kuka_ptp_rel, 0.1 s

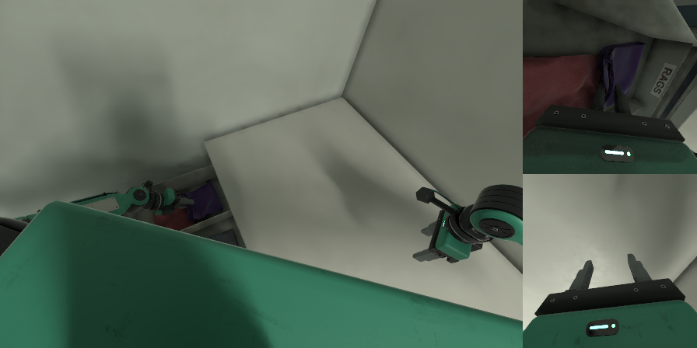R joints 66 80 -88 137 70 -78 -9, 358 -341 936, 1 0 -100, 93 -37 1, 66. L joints -10 62 -35 92 110 -24 12, 410 395 677, 41 -54 -74, 45 -58 68, 17. Torso joints 704. Base. Head 14 57. Camera 121 17 1481, 52 13 -84, 24 -97 0

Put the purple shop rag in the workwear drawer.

L: PTP_REL {A1 -1.44, A2 0.29, A3 1.32, A4 -0.06, A5 1.44, A6 -0.33, A7 -1.70}
